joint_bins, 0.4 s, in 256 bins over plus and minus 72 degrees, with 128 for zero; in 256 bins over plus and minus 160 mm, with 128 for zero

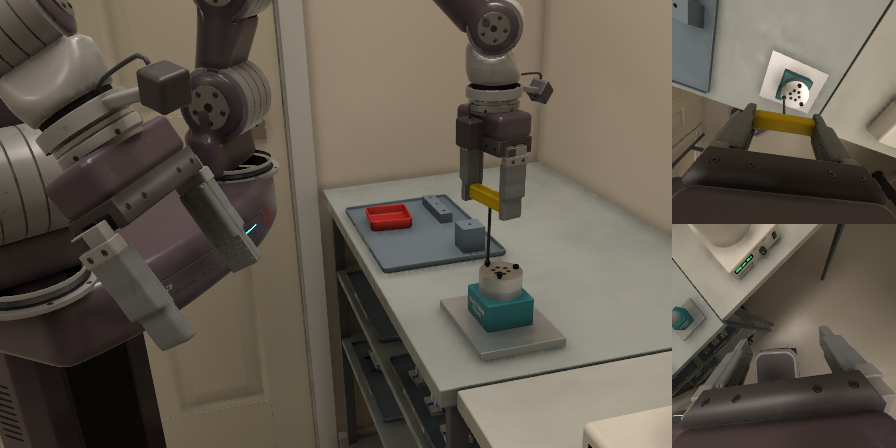R joints 27 -19 7 144 39 30 119, 322 -245 280, 47 11 -87, 8 -99 -8, 94. L joints 7 12 26 98 0 45 -139, 428 233 185, -1 0 -100, 74 -67 0, 75. Torso joints 696. Base. Camera 601 -594 503, -41 83 -38, 91 41 -7

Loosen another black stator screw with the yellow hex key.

128 128 128 128 128 128 128 255 128 128 128 128 128 128 204 176 128 128 128 128
